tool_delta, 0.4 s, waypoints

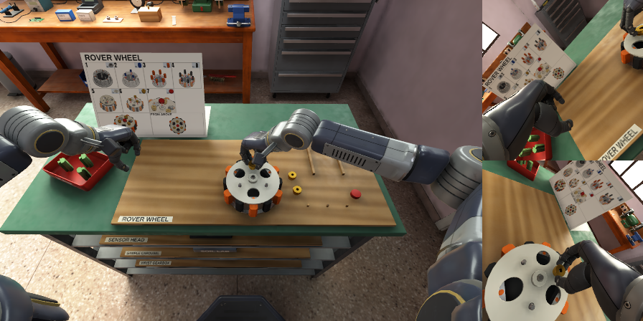R 38 542 411, 1 100 -1, -71 1 70, 17, tips 14 31 124, 24 64 126, 6 61 124, -10 42 56, -22 41 51. L -294 465 366, 0 100 0, -26 0 -96, 23, tips 15 -20 125, 15 -73 126, 7 -44 74, -10 -40 66, -21 -39 60. Base. Head 0 52. Camera 639, 0 79 61, 100 0 0

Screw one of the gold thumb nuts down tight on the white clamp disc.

R502501499499501581485t506522493i497487495m500491496r500500500l501499501 L500500500500500500499t500500500i500500500m500501500r500500500l501500500 B500500500 E505498
